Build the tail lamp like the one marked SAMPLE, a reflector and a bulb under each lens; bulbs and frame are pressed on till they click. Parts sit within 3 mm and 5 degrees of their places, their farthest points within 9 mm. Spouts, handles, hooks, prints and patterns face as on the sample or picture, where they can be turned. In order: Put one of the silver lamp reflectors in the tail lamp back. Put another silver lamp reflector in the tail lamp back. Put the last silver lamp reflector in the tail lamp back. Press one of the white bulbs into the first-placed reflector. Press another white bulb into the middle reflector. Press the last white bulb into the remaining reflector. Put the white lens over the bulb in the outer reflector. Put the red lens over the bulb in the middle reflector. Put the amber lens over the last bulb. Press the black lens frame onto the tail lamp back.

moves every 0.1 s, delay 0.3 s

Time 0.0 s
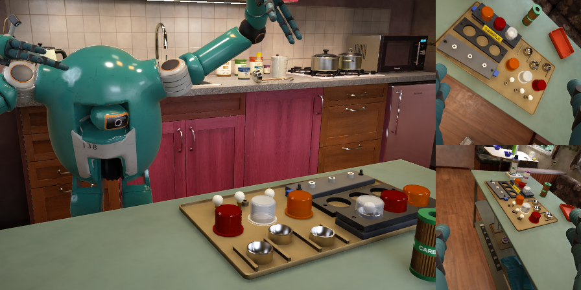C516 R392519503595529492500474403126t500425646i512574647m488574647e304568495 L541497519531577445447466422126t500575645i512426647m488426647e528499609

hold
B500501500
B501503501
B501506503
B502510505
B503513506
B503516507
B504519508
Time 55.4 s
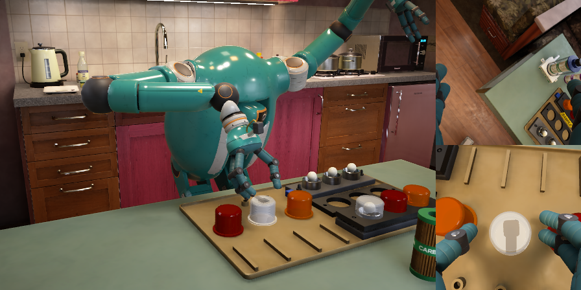C516 R523585455536578449419500442068t500457645i512541646m488542646e427538488 L662497585547577457474466410126t500575645i512426647m488426647e621500666

R500516500
R500520500t500501500i500500501
R500517500t500504500i500497500m500497500
R500511500
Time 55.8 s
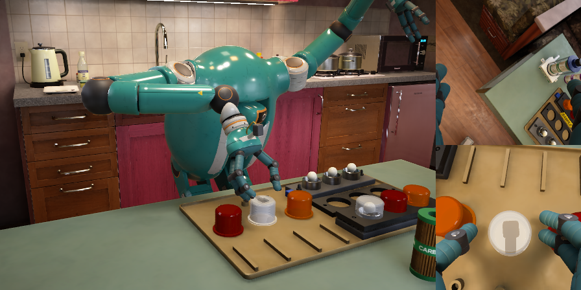C516 R523586455536578449419499442068t500457645i512541646m488542646e427539488 L662497585547577457474466410126t500575645i512426647m488426647e621500666

R500506500t500505500i500495500m500495500
R500504500t500505500i500495500m500495500
Rt500505500i500495500m500495500
Rt500505500i500495500m500495500
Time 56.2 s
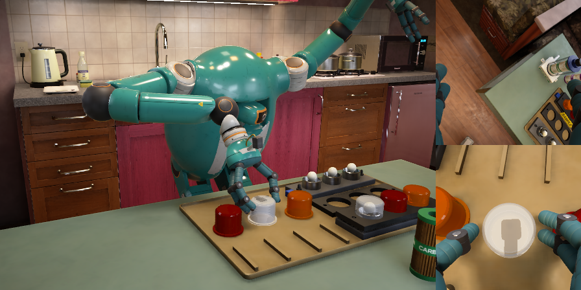C516 R523593455536578449419499442063t500460645i512540646m488540646e427543488 L662497585547577457474466410126t500575645i512426647m488426647e621500666

Rt500505500i500495500m500495500
Rt500500501i500500501m500499500
R500499500t500504500i500497500m500497500
R500494500t500509498i500494499m500494499
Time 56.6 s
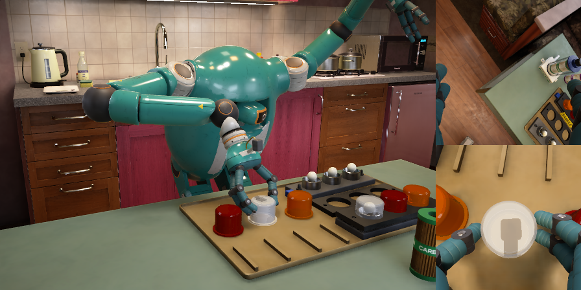C516 R523594455536578449419499442053t500464646i512535647m488534647e427543488 L662497585547577457474466410126t500575645i512426647m488426647e621500666

R500486501t500512497i500491498m500492498e500490500
R503475503e501486499
R507468506500498500500t500512497i500490498m500491498e506486497
R515468513501496501500t500512498m500491499e511490494
R523472519501494501500e518496491
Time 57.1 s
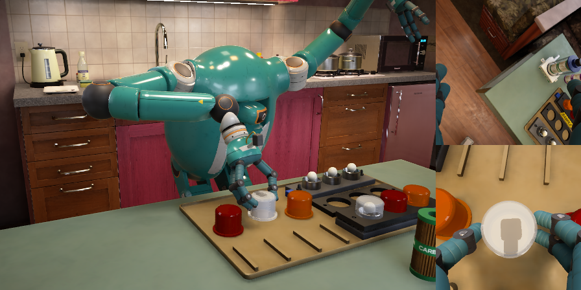C516 R523588456536578449419499442051t500466645i512534647m488534646e428539488 L662497585547577457474466410126t500575645i512426647m488426647e621499666

R532479526500491500500e527501488
R537493532500490500500e534508487
R539495533500490500500e538508488
R539497533500490499500e538508490
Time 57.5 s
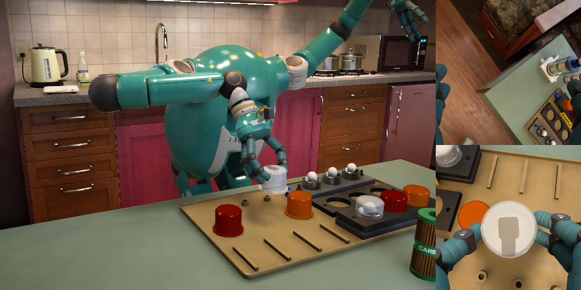C516 R531577462539579452423500436051t500466645i512534647m488534646e432537486 L662497585547577457474466410126t500575645i512426647m488426647e621499666

R539501533500489500500e540509492
R539499533500489500500e542507494
R540498533500489499500e543505497
R539499533500489500500e543505499
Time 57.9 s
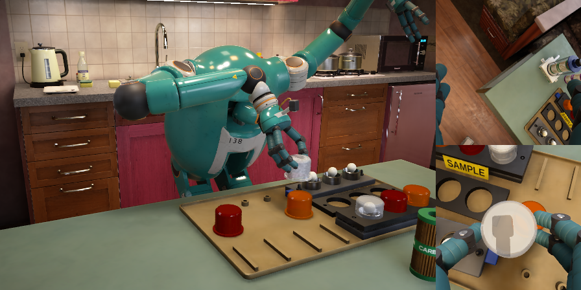C516 R550576479547579460436499423051t500466645i512534647m488534646e453541479 L662497585547577457474466410126t500575645i512426647m488426647e621500666

R539498532500490500500e543503501
R539500533500490500500e541503503
R539499533500489499500e542502507
R539499533500489499500e539502508
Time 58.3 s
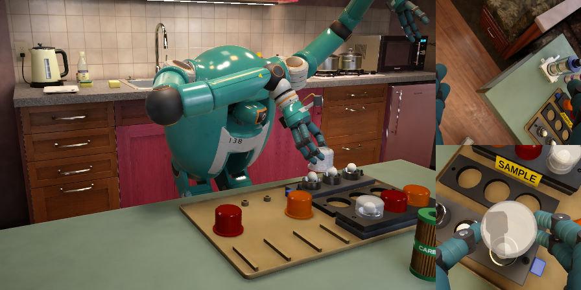C516 R568575493552579468449499414051t500466645i512534647m488534647e472543479 L662497585547577457474466410126t500575645i512426647m488426647e621500666

R537500531500490500500e538502510
R532501527500491500500e533501510
R523503519501493499500
R513505511501495499500
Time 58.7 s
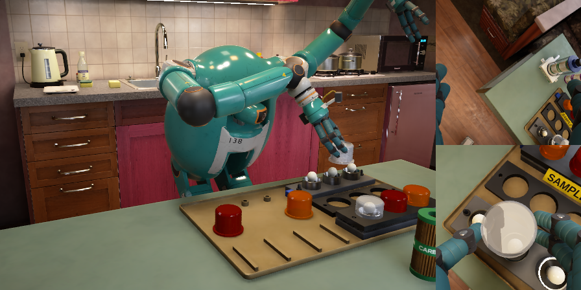C516 R583575506557579476461500408051t500466645i512534647m488534647e485544481 L662497585547577457474466410126t500575645i512426647m488426647e621499666

R505503504
hold
R500500500500500500500
hold
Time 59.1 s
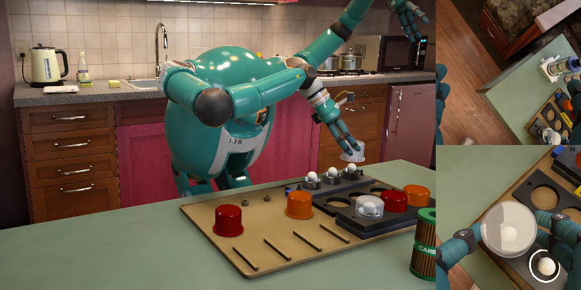C516 R592576513559579482470500405051t500466645i512534647m488534647e496545485 L662497585547577457474466410126t500575645i512426647m488426647e621500666

R500501500
R500505500
R499511501
R499517500
R500521500
R500520500
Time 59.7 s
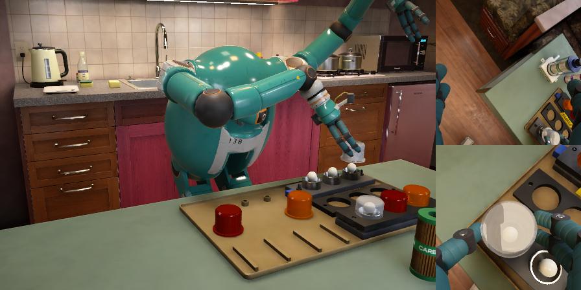C516 R592577513559579482470500405051t500466645i512534647m488534647e496546485 L662497585547577457474466410126t500575645i512426647m488426647e621500666

R500517500e498507501
R500513500
R500511499t500509498i500493499m500493499
R500507500t500503500i500498500m500498500
